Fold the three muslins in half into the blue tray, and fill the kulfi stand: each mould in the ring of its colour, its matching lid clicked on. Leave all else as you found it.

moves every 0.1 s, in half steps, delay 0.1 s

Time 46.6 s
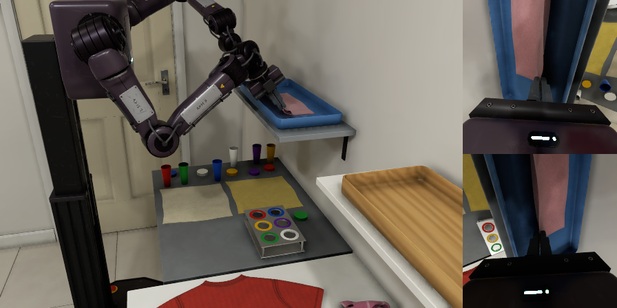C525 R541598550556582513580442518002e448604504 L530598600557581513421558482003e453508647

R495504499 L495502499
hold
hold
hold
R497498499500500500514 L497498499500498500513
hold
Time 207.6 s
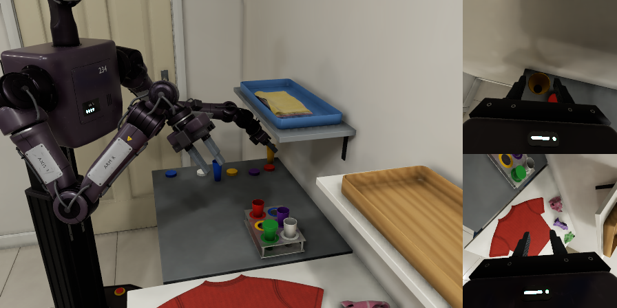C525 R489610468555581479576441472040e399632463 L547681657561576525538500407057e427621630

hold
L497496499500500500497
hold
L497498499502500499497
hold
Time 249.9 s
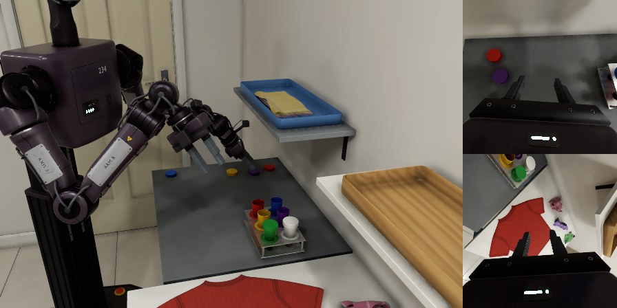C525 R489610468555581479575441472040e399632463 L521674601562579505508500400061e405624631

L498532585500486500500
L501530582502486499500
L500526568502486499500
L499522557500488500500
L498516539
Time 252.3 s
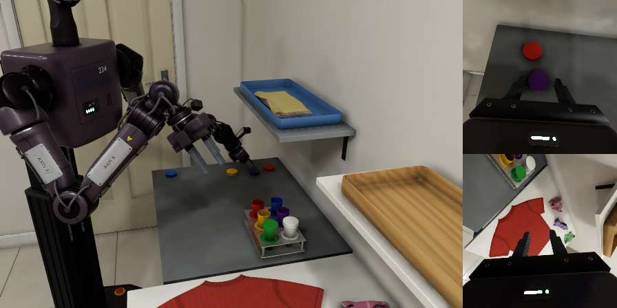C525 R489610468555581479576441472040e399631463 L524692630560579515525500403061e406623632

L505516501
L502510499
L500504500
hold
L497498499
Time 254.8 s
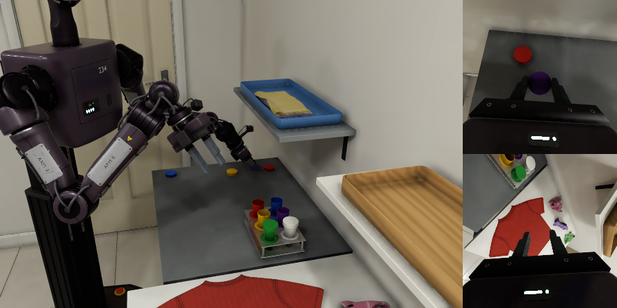C525 R489610468555581479575441472040e399631463 L526686622560579513521500402048e407624631

L477466413500520500500e493496504
L479470412500522500500e498500501
L480474409500522500500
L483476407499522498500
L489478406499522498500
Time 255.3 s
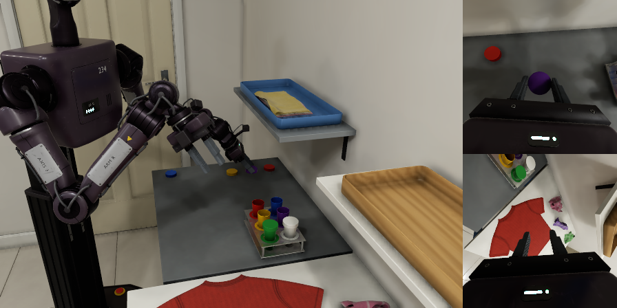C525 R489610468555581479576441472040e399631463 L520678599561579501502500400048e405623632

L495478407500522500500
L505478408500522500500
L515480409500522500500
L525480410500522500500
L533480412500522500500
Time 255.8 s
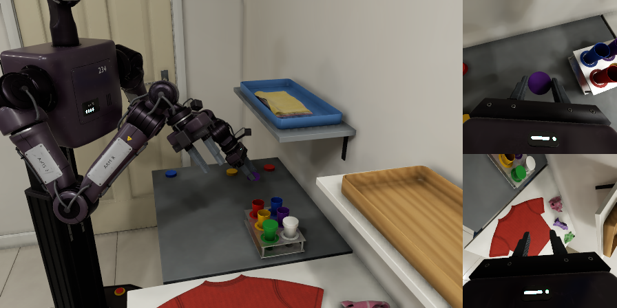C525 R489610468555581479575441472040e399631463 L522673573561579489481501402048e412627627

L537482414500520500500
L538486416498520501500
L535488415498518501500
L533490416499516498500
L529494414499514498500
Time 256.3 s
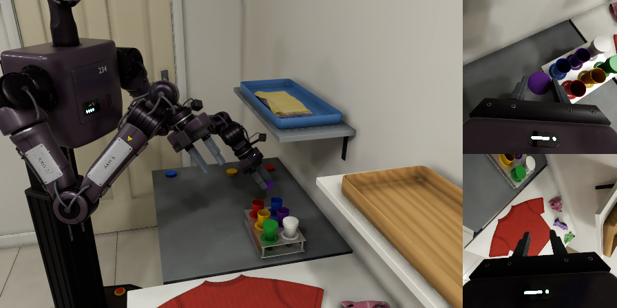C525 R490610468555581479575441472040e399631463 L533669550557579477463500407048e429632614

L526496412500512500500
L523498411500510500500
L521502412500508500500
L517504424499508498500
L512502439
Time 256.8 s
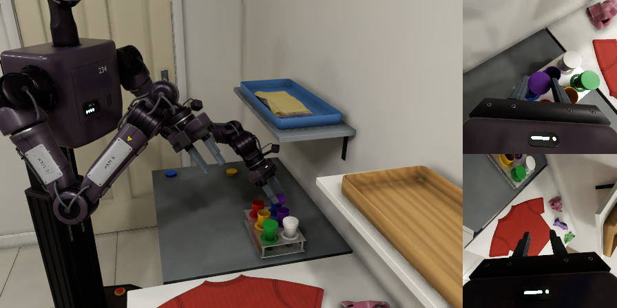C525 R489610468555581479575441471040e399631463 L541670526554579472454500411048e442631600

L507502458500502500500
L503500475500502500500
L500498488
hold
hold
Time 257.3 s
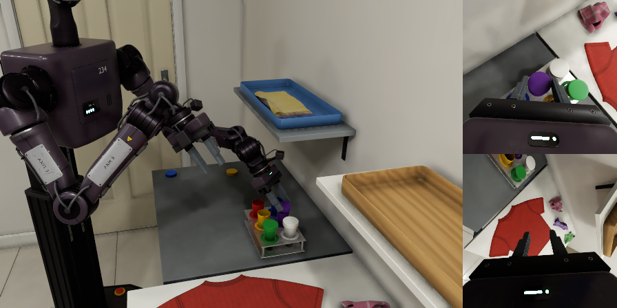C525 R489610468555581479575441471040e399631463 L543670518554579470452500412048e447630593

hold
hold
L498500501
L497500502
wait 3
L498500501
L499502503
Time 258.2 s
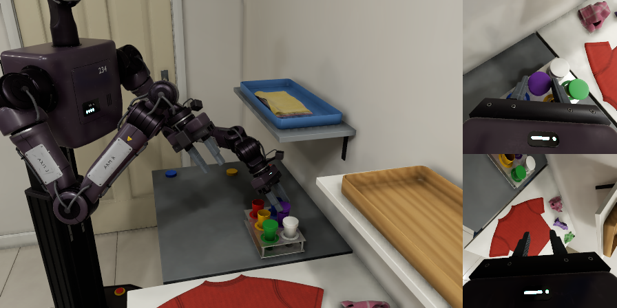C525 R489610468555581479575441471040e399631463 L542671518554579470452500412048e447630594

L498506504
L497508502
L497508499
L497506499
L497506499
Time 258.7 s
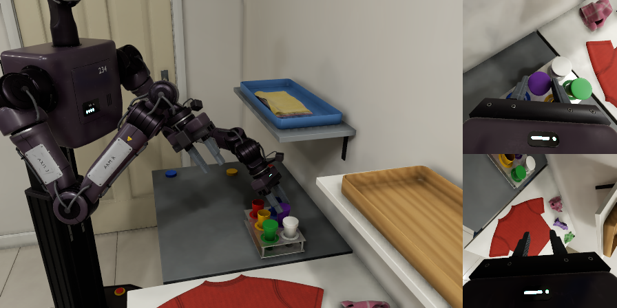C525 R489610468555581479575441471040e399631463 L542673518554579470452500412048e446630594

L498506501
L498506501
hold
L497500499
hold
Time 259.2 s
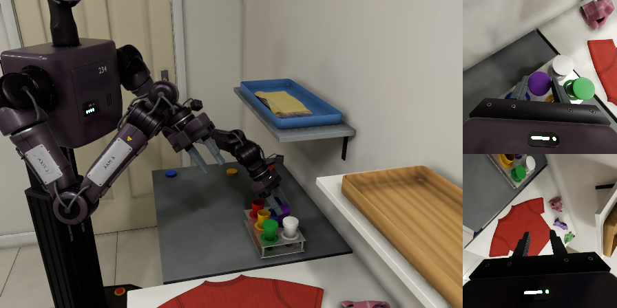C525 R489610468555581479575441471040e399631463 L543674518554579470452500412048e446630594

hold
L496506500e509496499
L496510500501500502500
L494514501
L494520501502500503500
L492524502503500505500
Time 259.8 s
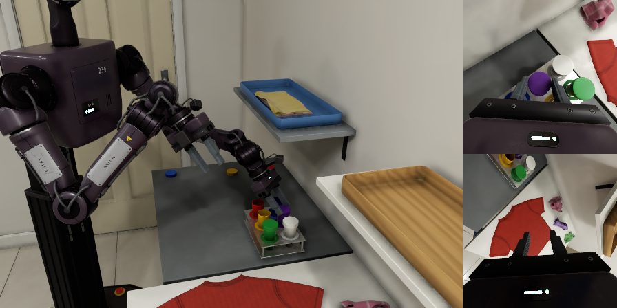C525 R489610468555581479575441471040e399631463 L542675518554578470452500412048e447630595

L492530502
L493534504504500507500
L491536505
L490538506
hold
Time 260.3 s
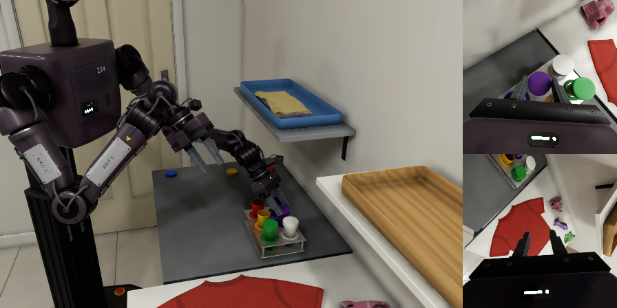C525 R489610467555581479575441471040e399631463 L542675518554578470452499412048e447630594

hold
hold
L493528504
L493522504
L495514503505500504500
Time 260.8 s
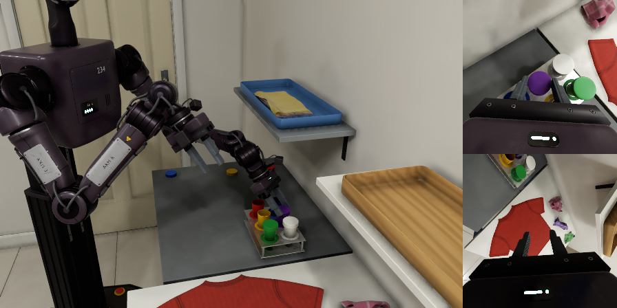C525 R489610467555581479575441471040e399631463 L542675518554579470452499412048e447630595

L495506503504500502500
L497498502501500502500
L497492502500500500500
L497488499
L498486501501500497500
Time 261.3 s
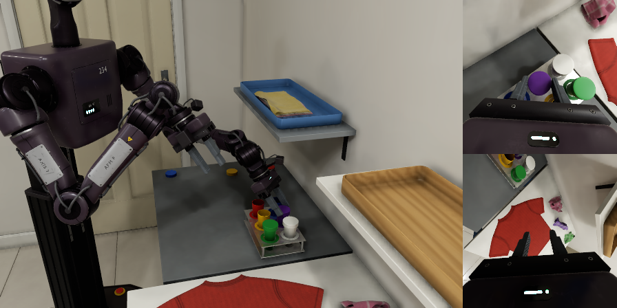C525 R490610467555581479576441471040e400632463 L542675518553579471452500412048e447630594

hold
L497496499
hold
hold
L497502499
L497504499
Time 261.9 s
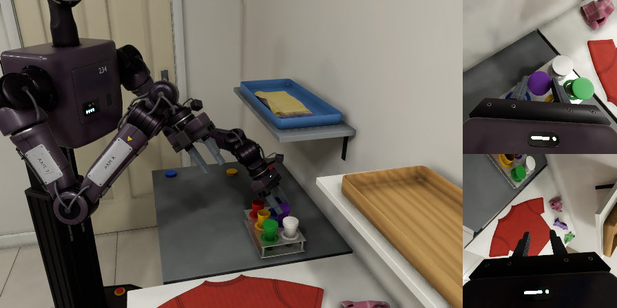C525 R489610468555581479575441472040e399631463 L542674518554579471452500412048e447630595

L497506499
L497506499
hold
L498500501
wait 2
L497498499500500500510
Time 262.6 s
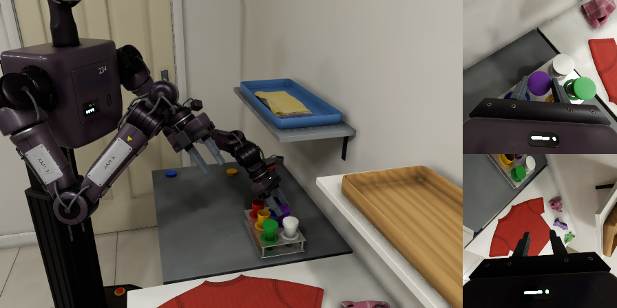C525 R489610468555581479575441471040e399631463 L542675518554579471452500412048e447630595

L497498499500500500509
hold
hold
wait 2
L497496502
L495490503
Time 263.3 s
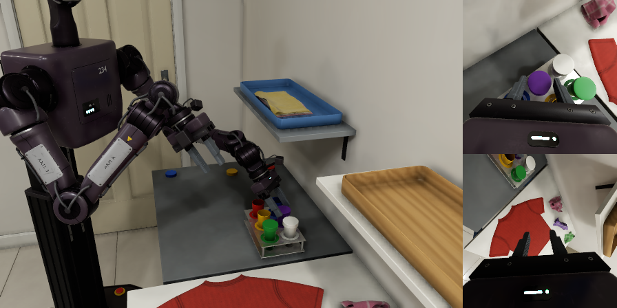C525 R489610468555581479575441471040e399632463 L542675518554579471452500412057e447630595

L492482502
L490474504
L489470505
L487468506
L489474505
